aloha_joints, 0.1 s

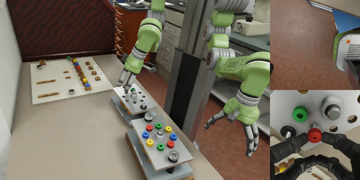R joints -41 9 43 67 88 158 98, 494 46 107, 24 -26 -93, 72 70 0, 15, tips 18 -15 146, 18 15 146, -18 7 143, -18 -4 142. L joints 44 -21 72 63 116 153 162, 358 467 72, 0 0 -100, 0 -100 0, 126, tips 18 74 147, 18 -74 147, -18 -74 147, -18 74 147. Torso joints 759. Base. Camera 914 590 520, -57 -63 -53, -77 64 7
[0.772, -0.368, 1.261, 1.108, 2.020, 2.668, 2.820, 1.00, 0.018, 0.074, 0.147, 0.018, -0.074, 0.147, -0.018, -0.074, 0.147, -0.018, 0.074, 0.147, -0.718, 0.157, 0.759, 1.167, 1.542, 2.750, 1.702, 0.12, 0.018, -0.015, 0.146, 0.018, 0.015, 0.146, -0.018, 0.007, 0.143, -0.018, -0.004, 0.142, 0.759, 0.000, 0.000, 0.000]

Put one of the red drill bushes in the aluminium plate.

[0.772, -0.368, 1.261, 1.108, 2.020, 2.668, 2.820, 1.00, 0.018, 0.074, 0.147, 0.018, -0.074, 0.147, -0.018, -0.074, 0.147, -0.018, 0.074, 0.147, -0.718, 0.162, 0.736, 1.181, 1.556, 2.736, 1.716, 0.00, 0.018, 0.000, 0.139, 0.018, -0.009, 0.135, -0.018, -0.005, 0.137, -0.018, 0.009, 0.135, 0.759, 0.000, 0.000, 0.000]
